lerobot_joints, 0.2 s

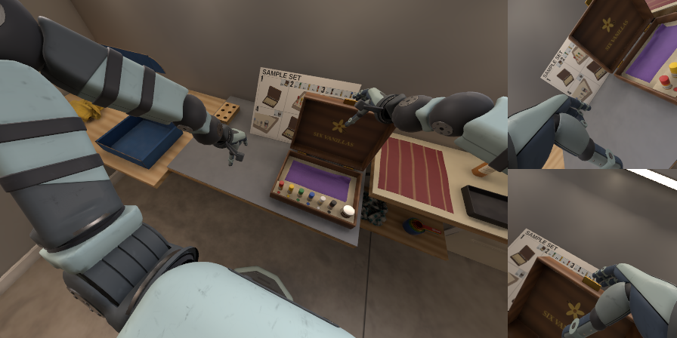R joints 122 29 62 90 31 13 -21, 658 -58 309, 30 42 -85, 94 -1 33, 81, tips 12 -10 103, 17 89 104, 4 90 105, -11 90 102. L joints 158 29 10 133 22 12 -18, 452 234 190, 0 0 -100, -100 7 1, 61, tips 12 11 103, 13 -89 104, 5 -36 62, -8 -34 55. Torso joints 788. Base. Head 24 55. Camera 119 29 650, 52 23 -82, 41 -91 0
{"right_j1.pos": 122.0, "right_j2.pos": 28.8, "right_j3.pos": 62.0, "right_j4.pos": 89.9, "right_j5.pos": 31.1, "right_j6.pos": 12.7, "right_j7.pos": -21.1, "right_grip.pos": 100, "right_thumb_x.pos": 12.4, "right_thumb_y.pos": -10.3, "right_thumb_z.pos": 102.9, "right_index_x.pos": 17.3, "right_index_y.pos": 88.8, "right_index_z.pos": 103.9, "right_middle_x.pos": 3.5, "right_middle_y.pos": 89.9, "right_middle_z.pos": 105.0, "right_ring_x.pos": -10.5, "right_ring_y.pos": 89.6, "right_ring_z.pos": 101.9, "left_j1.pos": 158.0, "left_j2.pos": 28.7, "left_j3.pos": 10.2, "left_j4.pos": 133.1, "left_j5.pos": 21.6, "left_j6.pos": 11.7, "left_j7.pos": -18.5, "left_grip.pos": 75, "left_thumb_x.pos": 12.3, "left_thumb_y.pos": 10.6, "left_thumb_z.pos": 103.0, "left_index_x.pos": 12.6, "left_index_y.pos": -88.8, "left_index_z.pos": 103.9, "left_middle_x.pos": 5.5, "left_middle_y.pos": -36.3, "left_middle_z.pos": 62.3, "left_ring_x.pos": -8.5, "left_ring_y.pos": -34.0, "left_ring_z.pos": 55.4, "t1.pos": 787.6, "forward.pos": 0.0, "left.pos": 0.0, "turn_left.pos": 0.0, "pan.pos": 24.1, "tilt.pos": 55.0}

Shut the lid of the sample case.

{"right_j1.pos": 117.6, "right_j2.pos": 23.7, "right_j3.pos": 60.6, "right_j4.pos": 77.3, "right_j5.pos": 27.1, "right_j6.pos": 7.4, "right_j7.pos": -24.8, "right_grip.pos": 100, "right_thumb_x.pos": 12.4, "right_thumb_y.pos": -10.4, "right_thumb_z.pos": 102.8, "right_index_x.pos": 17.3, "right_index_y.pos": 88.9, "right_index_z.pos": 103.9, "right_middle_x.pos": 3.5, "right_middle_y.pos": 89.3, "right_middle_z.pos": 104.7, "right_ring_x.pos": -10.6, "right_ring_y.pos": 89.0, "right_ring_z.pos": 102.3, "left_j1.pos": 157.9, "left_j2.pos": 28.7, "left_j3.pos": 10.2, "left_j4.pos": 133.0, "left_j5.pos": 21.6, "left_j6.pos": 11.7, "left_j7.pos": -18.5, "left_grip.pos": 75, "left_thumb_x.pos": 12.3, "left_thumb_y.pos": 10.9, "left_thumb_z.pos": 103.8, "left_index_x.pos": 12.7, "left_index_y.pos": -89.0, "left_index_z.pos": 104.0, "left_middle_x.pos": 5.5, "left_middle_y.pos": -36.3, "left_middle_z.pos": 62.3, "left_ring_x.pos": -8.5, "left_ring_y.pos": -34.0, "left_ring_z.pos": 55.5, "t1.pos": 787.6, "forward.pos": 0.0, "left.pos": -0.1, "turn_left.pos": 0.0, "pan.pos": 24.0, "tilt.pos": 55.0}
